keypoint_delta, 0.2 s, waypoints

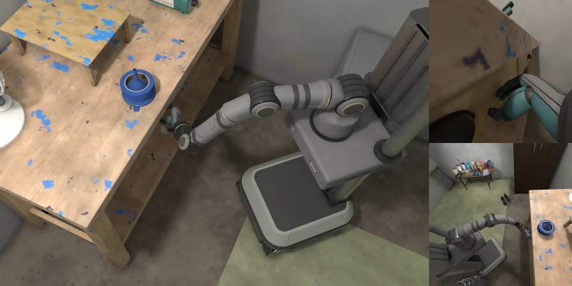R -132 1255 807, -75 56 34, 30 -16 94, 26, tips 13 20 105, 17 57 105, 4 59 105. Camera 1283, 5 88 48, 100 -5 0

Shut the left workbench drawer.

R500496500492502476505495520t500489500i505524500m500511500
